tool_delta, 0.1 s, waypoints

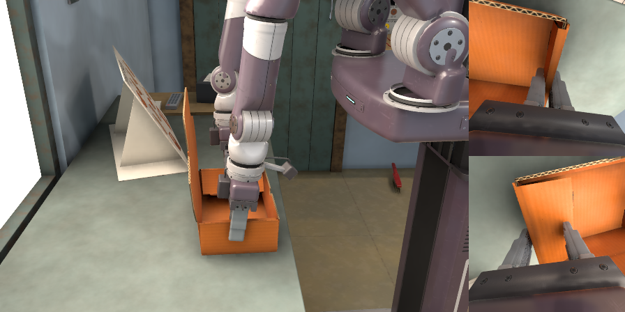R -12 508 980, 2 98 -19, 7 -19 -98, 53. L -1 523 775, -13 99 -2, 7 -2 -100, 13. Base. Camera 574, 0 42 91, 100 1 0

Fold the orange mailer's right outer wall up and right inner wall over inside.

R499494520516500499497 L500499504501502501487 B500501500
